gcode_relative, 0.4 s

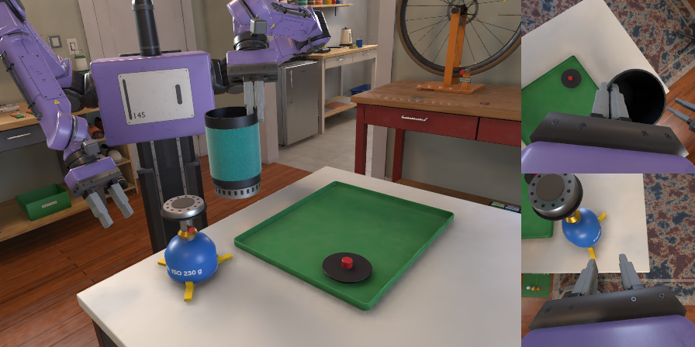R 499 -121 137, 47 37 -80, 63 -78 1, 40. L 588 173 337, 50 -13 -85, -26 -97 0, 7. Camera 1281 4 506, -90 22 -37, 26 96 -6

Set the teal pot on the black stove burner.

T2 G91 G1 X-5.0 Y-83.2 Z8.8 A0.3 B0.2 C-7.6 S0.1
